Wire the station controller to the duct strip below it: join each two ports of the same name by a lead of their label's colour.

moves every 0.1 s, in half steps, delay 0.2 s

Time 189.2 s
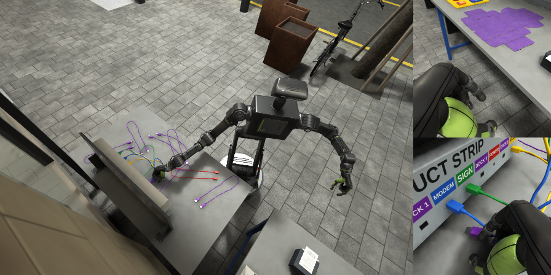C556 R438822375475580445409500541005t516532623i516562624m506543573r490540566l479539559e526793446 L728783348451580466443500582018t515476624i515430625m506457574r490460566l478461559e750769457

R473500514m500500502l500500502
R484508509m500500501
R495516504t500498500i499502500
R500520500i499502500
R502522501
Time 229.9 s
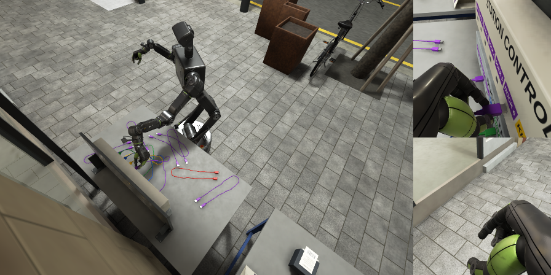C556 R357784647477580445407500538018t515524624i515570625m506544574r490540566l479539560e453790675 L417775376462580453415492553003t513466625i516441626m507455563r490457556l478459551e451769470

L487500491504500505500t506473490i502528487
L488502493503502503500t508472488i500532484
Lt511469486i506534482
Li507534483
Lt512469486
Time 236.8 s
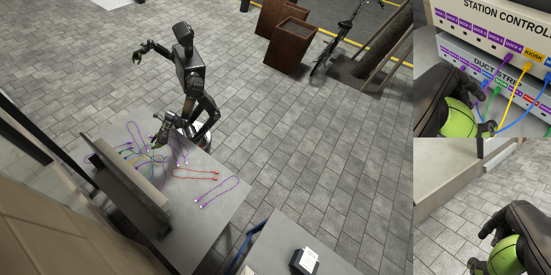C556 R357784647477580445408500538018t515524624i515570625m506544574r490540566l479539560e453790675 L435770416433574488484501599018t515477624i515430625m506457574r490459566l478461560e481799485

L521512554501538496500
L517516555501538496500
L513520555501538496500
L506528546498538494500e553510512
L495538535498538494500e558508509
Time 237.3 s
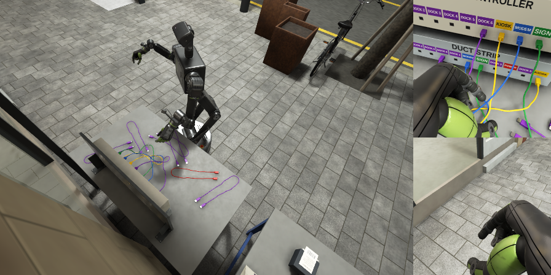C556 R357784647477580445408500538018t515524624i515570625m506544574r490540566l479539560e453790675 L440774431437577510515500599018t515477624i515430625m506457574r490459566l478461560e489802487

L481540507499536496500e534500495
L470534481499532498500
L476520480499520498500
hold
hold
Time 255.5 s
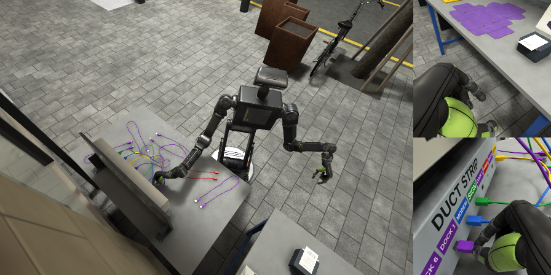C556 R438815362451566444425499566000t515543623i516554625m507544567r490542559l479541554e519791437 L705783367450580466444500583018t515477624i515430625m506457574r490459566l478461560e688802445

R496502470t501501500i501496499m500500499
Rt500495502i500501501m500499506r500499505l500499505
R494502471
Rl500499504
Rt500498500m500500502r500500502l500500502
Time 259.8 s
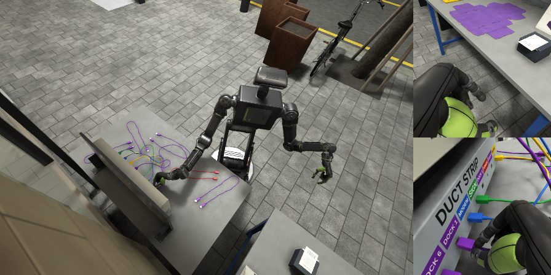C556 R439815361449567445426498567000t515537624i519553625m507543574r490540566l479539560e520790435 L705783367450580466444500583018t515477624i515430625m506457574r490459566l478461560e688802445

R499498502i496507499
R500498515498498501500i497518507
R500496515489498507500i497518507
R496502516480500516500i496519506
R492510515476502519500i496517504
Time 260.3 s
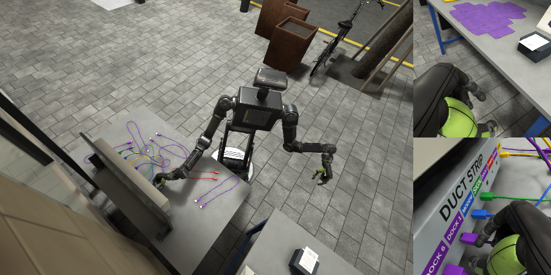C556 R440815360451563440423500563009t515526624i518556622m507543574r490540566l479539560e521793439 L705784366450580466444500583018t515477624i515430625m506457574r490459566l478461560e688802445

R491514511478500517500i496515502
R495504505486500510500i499501500
R499500504495500505500i501496499
hold
Ri501497500
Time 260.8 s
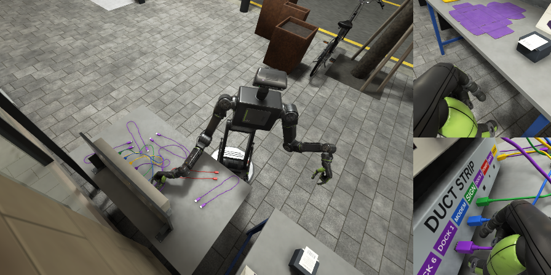C556 R438816363443547432423500564016t515526624i514571626m507543574r490540566l479539560e522797445 L704784365450580467444500583018t515477624i515430625m506457574r490459566l478461560e688802445

hold
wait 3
R501498504t500504500i500494500
hold
R501500502t500504500i500494500
Rt500504500i501494500
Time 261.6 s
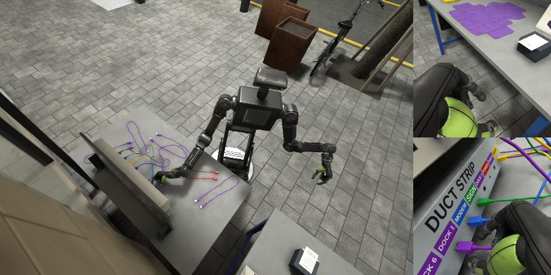C556 R438816363443547432423499564012t515528624i515566626m507543574r490540566l479539560e522797446 L704784366450580466444500583018t515477624i515430625m506457574r490459566l478461560e688802445

Ri501494500
Rt500503500i501494500
Rt500504500
Rt500504500
Rt500504500
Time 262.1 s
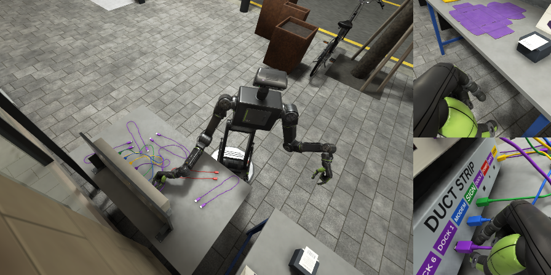C556 R438816363443547432423500564003t515532624i516558626m507543574r490540566l479539560e522797445 L704784366450580466444500583018t515477624i515430625m506457574r490459566l478461560e688802445

Rt500502499i500495498
Rt500507497i501488496m500500498r500500498l500501498
Rt500501500i500499499m500500501r500500501l500501500
Rt500503500i501496499m499500500r501500500
Rt501511497i502489496m500500498r500500498l500500499
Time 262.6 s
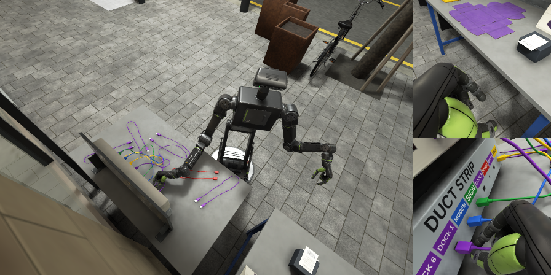C556 R438816363443547432423500564000t516537623i516554625m507543573r490540565l479539559e522797445 L704784366450580466444500583018t515477624i515430625m506457574r490459566l478461560e688802445

R498498501t502519492i504480491l501500497
Rt501518493i503481492m500500497r500500497
Rt501515495i503485494m500500497r500500497l501501497
R497498497t501513496i502486495m500500497r500500497
R496496493t501512496i500488495m500500497r500500497l500500498
R494496487t501509497i501490496m500500497r500500497l500500498
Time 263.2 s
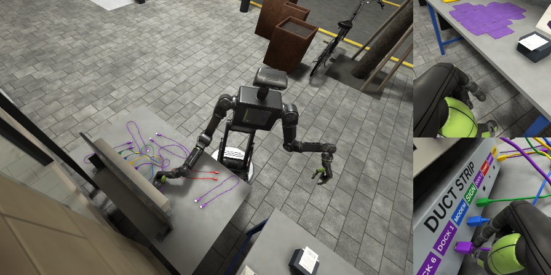C556 R438816363443547432423500564000t515538624i518553625m506543570r490540562l479540556e522797445 L704784366450580466444500583018t515477624i515430625m506457574r490459566l478461560e688802445

R493498483t501507498i501493498m500500497l500500498
R492498479t502505499i501494499r500501498l500501498
R492500479t503503500i501495499m500501499
R492502479i501496499m500501501r500502501l500500501
Rm500500502r500501502
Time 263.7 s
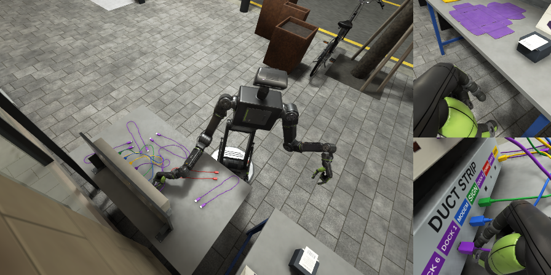C556 R438816362443547433424499565000t513538624i516553626m506543565r490541558l478541553e522795443 L705783366450580466444500583018t515477624i515430625m506457574r490459566l478461560e688802445

Rt501503499m500500503r500500503l501499503
Ri500497499m500500503r500499503
Rt501502499m500500503l500499502
R490500480t501502500m500500503r500500502l500500502
R489500476i501498500
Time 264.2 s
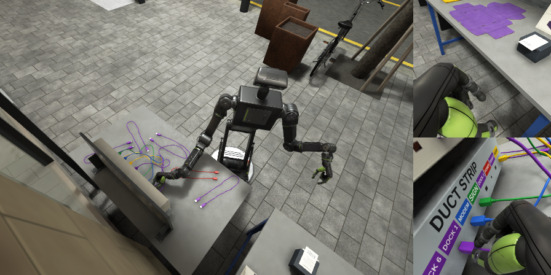C556 R438815361443547433424499565000t514538624i516554626m506544569r491541562l479540556e521795442 L705783366450580466444500583018t515477624i515430625m506457574r490459566l478461560e688802445

Rr499500502
Rm500500501
R492502477i501496499l500500501
Rt501502500m500500501
R492502479
R495500491t501498500i500501500m500500501r500500501
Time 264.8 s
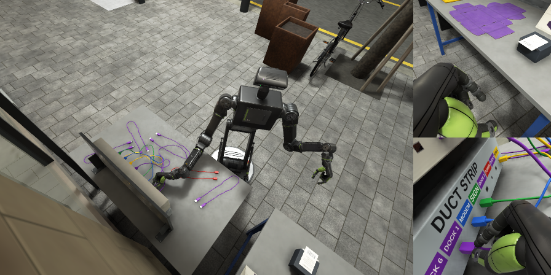C556 R437815361442547433424499565000t514538624i516554626m506544572r490541564l478540558e521794442 L705783366450580466444500583018t515477624i515430625m506457574r490459566l478461560e688802445

R500498500t501490500i499509500m500500502r500500502l501500501e496506516
R499498502t501486500i499514499
R499494502t500487500i499514499
R505474511i499514499l500499501
R517450524500498500500i500506500
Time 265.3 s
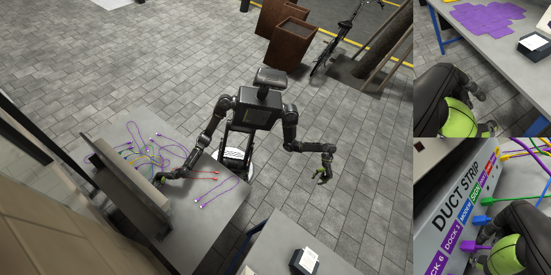C556 R438815361443547432423500564010t515529625i515563626m506544574r490541566l479540559e521795444 L704784366450580466444500583018t515477624i515430625m506457574r490459566l478461560e688802445

R528432540503490497500i500501500
R537422550507480494500i500498500
R543422559509474493500e490522569
R549430565512470492500e482516578
R553446571515466494500e481512582
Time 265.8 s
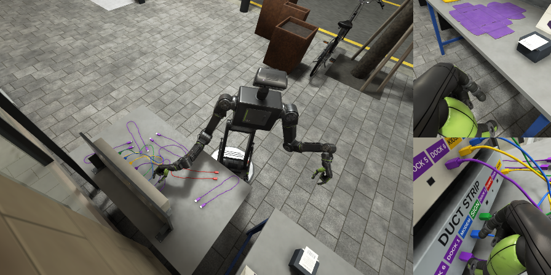C556 R445800369452551429417500556019t515523625i515571625m506544574r490541566l478539560e522800452 L704784366450580466444500583018t515477624i515430625m506457574r490459566l478461560e688802445

R560458575515466494500e485508587
R565474578515466494500
R565486580515466496500
R565504578515466496500
R564516576515466496500e506492606
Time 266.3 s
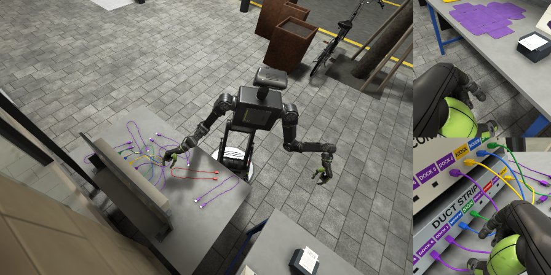C556 R463789391480564426403499526019t515523625i515570625m506544574r490541566l478539560e519803480 L704784366450580466444500583018t515477624i515430625m506457574r490459566l478461560e688802445

R566528575516466498500e512484613
R563538572516468500500e521478615
R561548564516468500500
R557556557516468500500
R553566548513472501500
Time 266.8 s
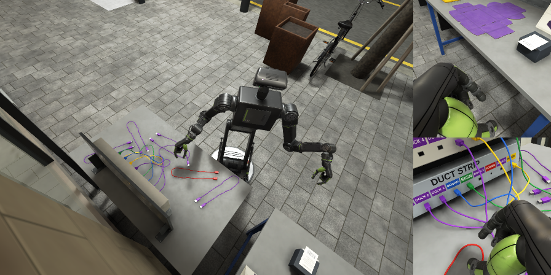C556 R481798410502575434400499496019t515523625i515570625m506544574r490541566l478539560e524799509 L704783366450580466444500583018t515477624i515430625m506457574r490459566l478461560e688802445

R546572537508480500500
R531570521506490500500
R519558507502496499500e530494517
R508534500e514498506
hold
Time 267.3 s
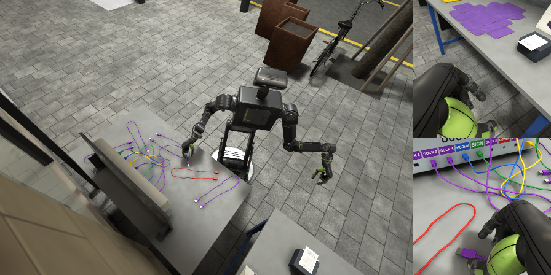C556 R492816419512580441402500480019t515523625i515570625m506544574r490541566l478539560e535794524 L704783366450580466444500583018t515477624i515430625m506457574r490459566l478461560e688802445

hold
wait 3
R499500498
R497500497
hold
hold
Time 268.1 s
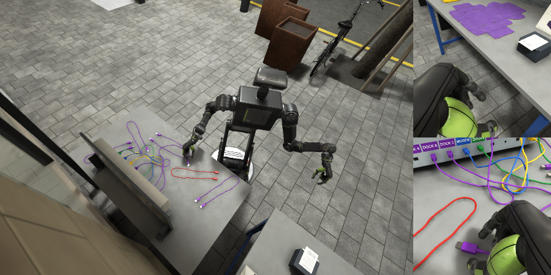C556 R492817418512580441402500480019t515523625i515570625m506544574r490541566l478539560e535794524 L704783366450580466444500583018t515477624i515430625m506457574r490459566l478461560e688802445

R500500500
hold
R496506493t501505499i501497500
R487514483500498500500t502521494i503481495m500500498r500500498l501501498
R486526481t500506499i500495499m499500500r501500500l501500500
R491538488t502520494i502481494m500500498r500500498l500501498
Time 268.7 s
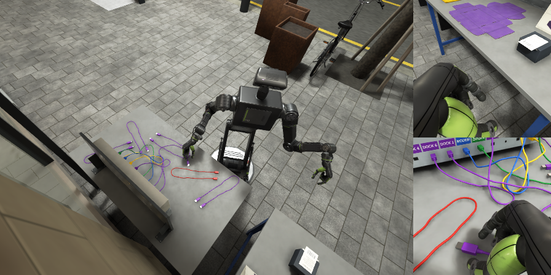C556 R492818418512580441402500480018t515524624i515570625m506544574r490541566l478539560e535794523 L704783366450580466444500583018t515477624i515430625m506457574r490459566l478461560e688802445

R497540497t499491503i498508503m500500502r500500501l500500501
R500528500t501506499i501494499m500500499r500500499l500500499
R501522502502500499500t499487503i498515504m500500502r500500502l500500501
Rt499490502i497518505m500500501r500500501
Rt499488502i496521505
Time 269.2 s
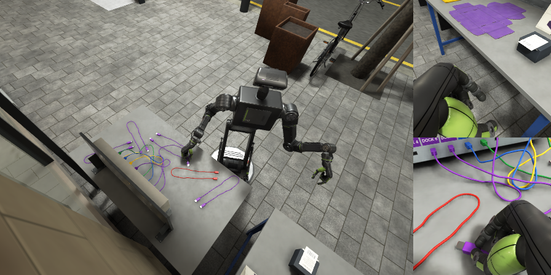C556 R490824415512579440402498479000t516536622i518553621m506544573r490541565l479539559e535796521 L705783366450580466444500583018t515477624i515430625m506457574r490459566l478461560e688802445

Rt499496501i495522506
Ri495524505
Rt500502500i494526505
Ri494528505
Ri494527504
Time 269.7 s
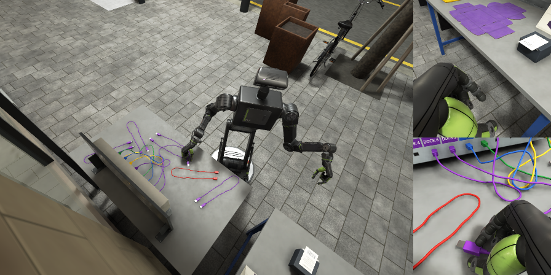C556 R491824415512579439402498478009t515526625i517556622m506544574r490541566l478539559e535796521 L705784366450580466444500583018t515477624i515430625m506457574r490459566l478461560e688802445

Ri498505500
Ri499501500
Ri500498499
Ri500496499
R500508500503496497500i500494499
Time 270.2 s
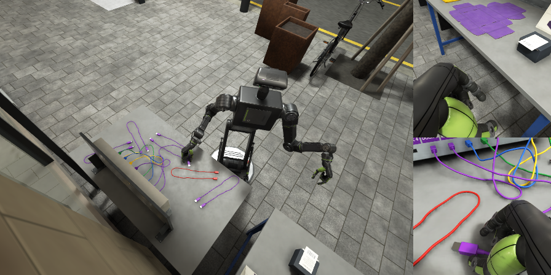C556 R490826415512579440402498478018t515527625i514577627m506544574r490541566l478539559e536796521 L705784366450580466444500583018t515477624i515430625m506457574r490459566l478461560e688802445

R505504496503490497500t500501500i500492499
R507504494501490498500t500510498i502482497m500500498r500500499l501500499
R503504497501494498500t502520494i504473493m500500497r500500497l501500497
Rt503529488i506468487m500500497
Rt501522491i503479491m500500497r500500497
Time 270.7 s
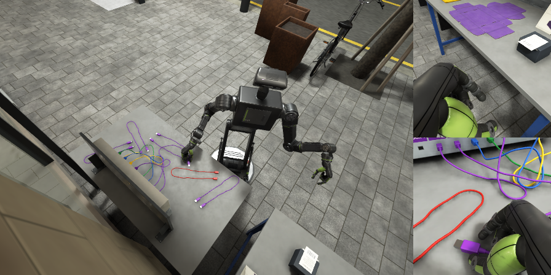C556 R491827414516580442404499473003t516534623i516561624m506544573r490541565l479539558e532795522 L704783366450580466444500583018t515477624i515430625m506457574r490459566l478461560e688802445

Rt500514495i502487495m500500497r500500497l501500498
Rt499508498i501492498m500500497l501501498
R499498498m500500497r500500497l500500498
Rm500500497r500500497l500500498
Rt500511497i502489497m500500497l500500498
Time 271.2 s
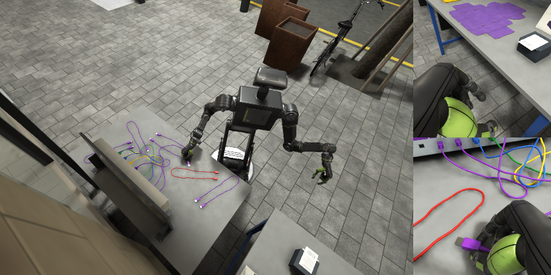C556 R491826414516580442404500473003t516535623i516561624m507544568r490540561l479540555e532795522 L704783366450580466444500583018t515477624i515430625m506457574r490459566l478461560e688802445

Rm500500497r500501497l500501498
R500496500
R500488500i502488496m500501498l500501499
R498476501
R498464501m500501498r499501499l500501499
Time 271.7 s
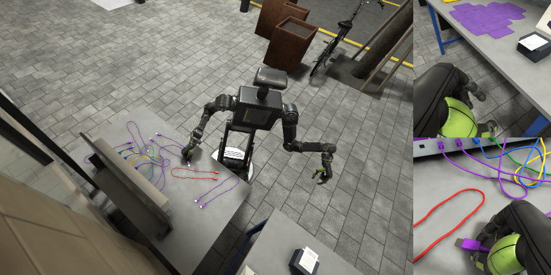C556 R491825414516580442404500473003t516535624i516561625m507544564r490541557l479541552e532795522 L704783366450580466444500583018t515477624i515430625m506457574r490459566l478461560e688802445

R500454500e478490502
R500450500
R500460500
hold
R499494498
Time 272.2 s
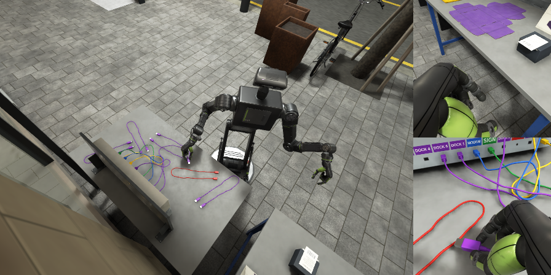C556 R491815414516580442404500473003t516535624i516561625m507545562r490542556l478542551e527793522 L704783366450580466444500583018t515477624i515430625m506457574r490459566l478461560e688802445

hold
Rt502511496r500501499
hold
R499486490500506500500
R500458471500516500500
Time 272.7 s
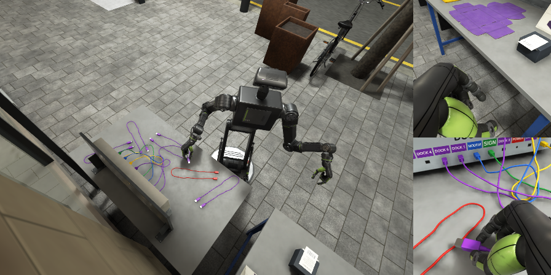C556 R491814414516580442404500473003t516535623i516561625m507545562r490542556l478542551e527793522 L704783366450580466444500583018t515477624i515430625m506457574r490459566l478461560e688802445

R503438449500524500500
R502432431500528500500t501513496i501487496e473546373
R499432419499530498500e469536349
R493434415500532500500i502487496e472522338
R493438413500532500500t502516494i503484494e480506336
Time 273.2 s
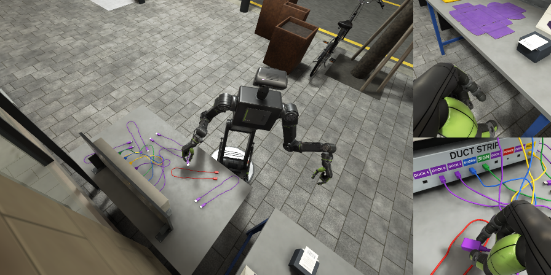C556 R491799400503579439400500494003t516535623i515561625m507545562r490543556l478542551e523803495 L704783366450580466444500583018t515477624i515430625m506457574r490459566l478461560e688802445

R492440411500534500500t501514495i502486495e487490338
R490444410500532500500t501511497i502488496e496476348
R485448409498532501500e501464359
R480452406498532501500e506454370
R476458407498532501500e515446380
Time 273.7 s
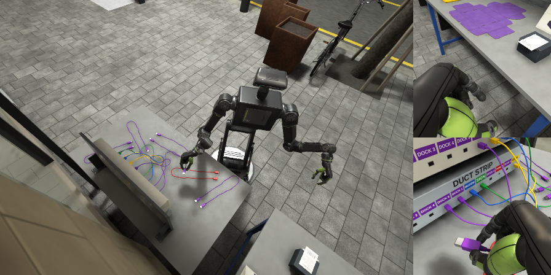C556 R488786378487579441402500522003t516535624i516561625m507545562r490543556l478542551e520802461 L704784366450580466444500583018t515477624i515430625m506457574r490459566l478461560e688802445

R470464405498532501500e534442383
R468472405498532499500t502514495i502486495e537436392
R464482406498532499500t502518493i503483493e516426406
R457492412498530501500t502520492i503480492e501418421
R455502427498526501500t503523490i504477490e501422435
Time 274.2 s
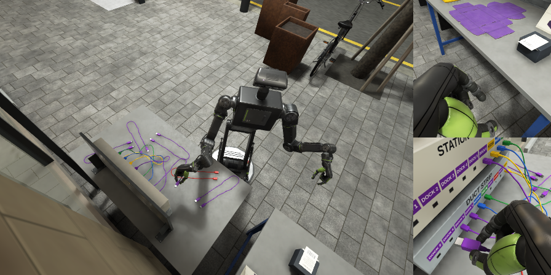C556 R479776350468579448415500553003t516535624i516561625m507545562r490543556l478542551e526783424 L704784366450580467444500583018t515477624i515430625m506457574r490459566l478461560e688802445

R462508446498518501500t503525489i505475489
R475508468498510501500t503526488i505473488
R489504489
Rt503523490i505476489
Rt501514495i502483494
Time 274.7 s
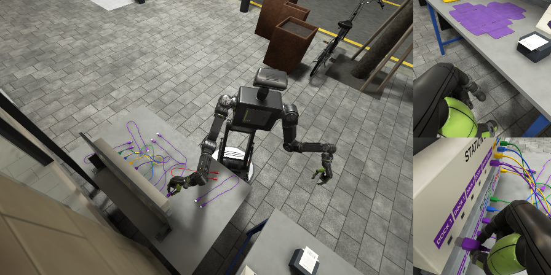C556 R471777338460578453424500565002t517536623i516561625m507545562r490543556l478542551e526768413 L704784366450580466444500583018t515477624i515430625m506457574r490459566l478461560e688802445

Rt501509497i502488496
Rr500501500
hold
R499500504
hold
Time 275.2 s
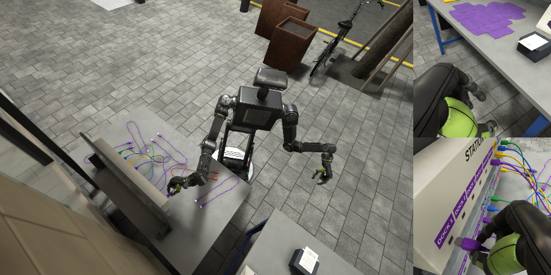C556 R471777338460578453424500565003t517535624i516561625m507545562r490543556l478542551e526769413 L704784366450580467444500583018t515477624i515430625m506457574r490459566l478461560e688802445

hold
hold
R498498499504500501500
R495498497506498500500
R495498495506498500500
R493498498
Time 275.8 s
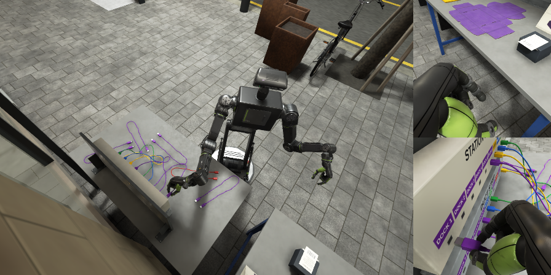C556 R470778338460579454424499565003t517535624i516561625m507545562r490543556l478542551e526768413 L704784366450580466444500583018t515477624i515430625m506457574r490459566l478461560e688802445

hold
hold
hold
hold
R498498501498498501500
R497500497
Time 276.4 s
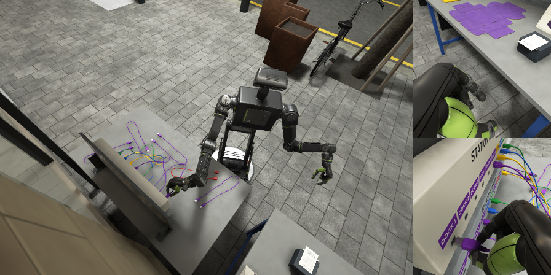C556 R469778337460580455423497564003t517535624i516561625m507545562r490543556l478542551e526766412 L704784366450580466444500583018t515477624i515430625m506457574r490459566l478461560e688802445

R495500495501498502500
R495498495
R496496499500500500500
hold
hold
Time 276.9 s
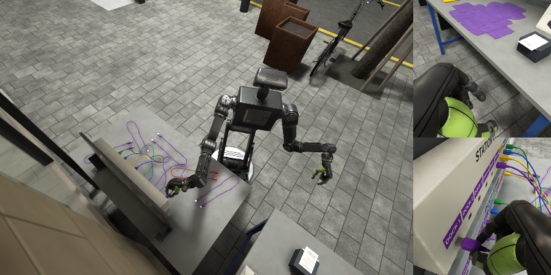C556 R469778335460580455422497563003t516535624i516561625m507545562r490543556l478542551e526765412 L704784366450580466444500583018t515477624i515430625m506457574r490459566l478461560e688802445

hold
R496498499
R495498495
R494498493498500499500t501512496i502487495
R494500493497500497500t502515495i503484494
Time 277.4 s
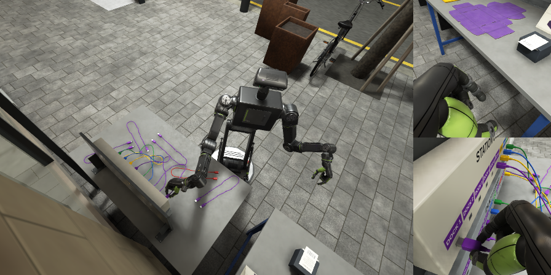C556 R468778335460580455422497563003t516535624i516561625m507545562r490543556l478542551e525765411 L704784366450580466444500583018t515477624i515430625m506457574r490459566l478461560e688802445

R496500495t502518493i503481492
R497498497t503521492i504478491
Rt504524490i505476489
Rt504526488i505473487
Rt503520492i504479492
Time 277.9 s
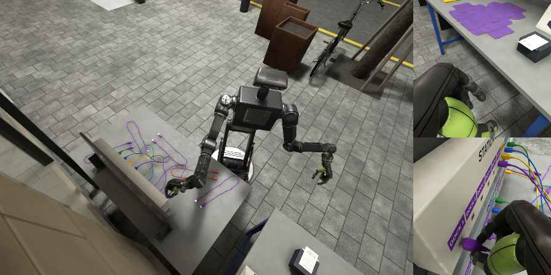C556 R468778334461580454423499563002t515536623i516561624m507545562r490543556l478542551e525763411 L704784366450580466444500583018t515477624i515430625m506457574r490459566l478461560e688802445

R498500501t501507498i501493498
R499498502t500498500i500501500
R499500502i499501500
R501500504498500501500
R505500509489500507500
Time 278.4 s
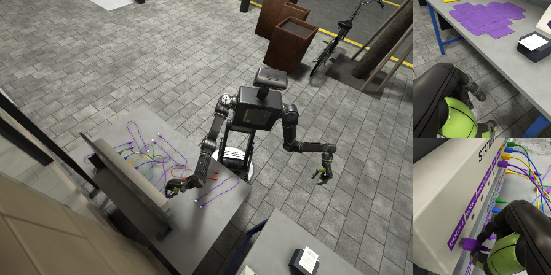C556 R468778334461580454423499563005t515534623i516563625m507545562r490543556l478542551e525764411 L704784366450580467444500583018t515477624i515430625m506457574r490459566l478461560e688802445

R507500517481500514500
R508502521478502517500i500499499
R507500519479502514500
R506500513486500510500i500498499
R502500506495500504500t500497501i500500501m500499505r500498503l500498504
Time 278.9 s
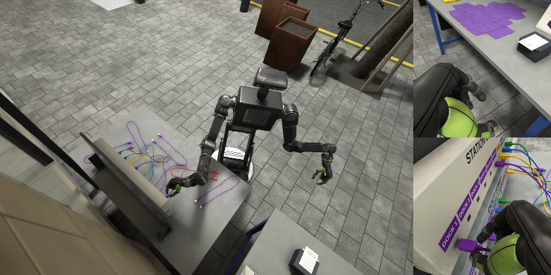C556 R469778337453567443423500564005t516534623i515562624m507545562r490543556l478542551e526775417 L704784366450580466444500583018t515477624i515430625m506457574r490459566l478461560e688802445

Rt500496501i500501501m500499504r500499503l500499503
Rt500502501i500499501m499499511r500497510l501498508
Ri500496500
R499498502i500496500r500499506
Rt499504500i500495500
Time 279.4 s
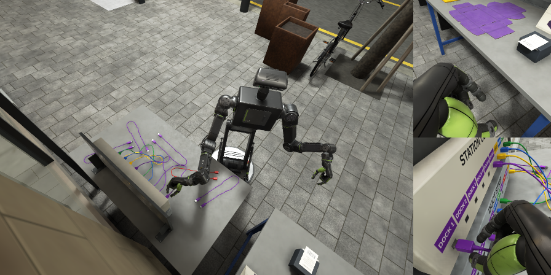C556 R469778337452565442423500564004t516534624i516562625m506543572r490540564l479539558e526776418 L704784366450580467444500583018t515477624i515430625m506457574r490459566l478461560e688802445

Rt499500500i500499500m500500501
Rt501512496i502488496m500500499r500500499l500500499
Rt500501500i500498500m501500500r500500501l500499500
Rt501513495i502487495m500500498r500500499l500500499
Rt501508497i502492497m500500497r500500497l500500498
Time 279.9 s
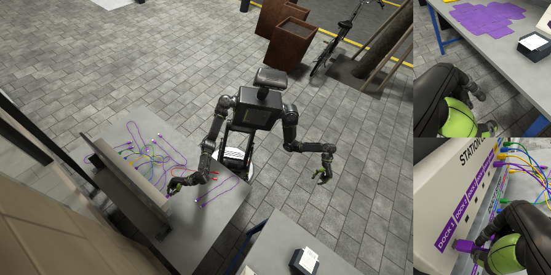C556 R469778337452565442423500564000t515539624i516555625m506544573r490540566l479539559e526776418 L704784366450580466444500583018t515477624i515430625m506457574r490459566l478461560e688802445

Rt501505498i501495498r500500497
R498498501
R495498497r500501499
R493498491
R492498488t501505499
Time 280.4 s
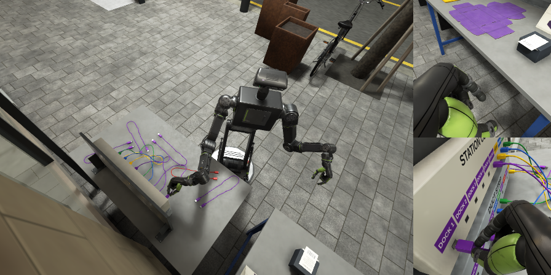C556 R469778337452566442423500564000t515539623i517554624m506544571r490540563l478539557e526776418 L704784366450580466444500583018t515477624i515430625m506457574r490459566l478461560e688802445

R493498483
R492500479t501506499i501493498m500500499l501501499
R490502480t502507498r500500499
Rt502507498i502490497m500500498
R492504486t502508497i502489496r500500498l500500499
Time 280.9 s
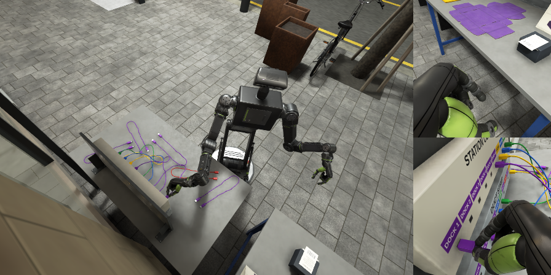C556 R468777335451566443424500565000t514541623i516556625m506544570r490541562l479540556e526773416 L705784366450580466444500583018t515477624i515430625m506457574r490459566l478461560e688802445

Rt502509497i502487496m500500498l500500498
Rt502510496i502486495m500500498r500501498
R494504487t502510496m500500498
R496502495t502504498i502493497m500500501r500500501l500500501
R498500501t501491501i500505499m500500502r500498503l501499502
R499500502t500482502i499513500m500501504r500498504l501498503
